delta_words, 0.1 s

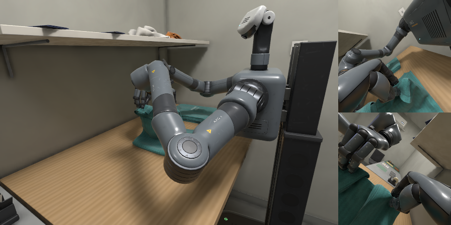R -136 240 871, -22 90 -36, -48 -43 -77, 2, tips 16 34 124, 24 52 125, 6 54 126, -13 48 121. L 2 239 790, 16 96 23, -51 28 -81, 2, tips 15 -32 123, 24 -51 125, 6 -51 126, -13 -49 121. Base. Camera 1251, -1 31 95, 100 3 0

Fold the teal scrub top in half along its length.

R left 12 up 20 near 20 tipnear 3 tipleft 2 close 2t507542478i498474487m500485492r501499500 L left 13 up 20 near 21 tipaway 2 tipright 2 close 2t507459480i498526486m500515491r501502499 B500500500
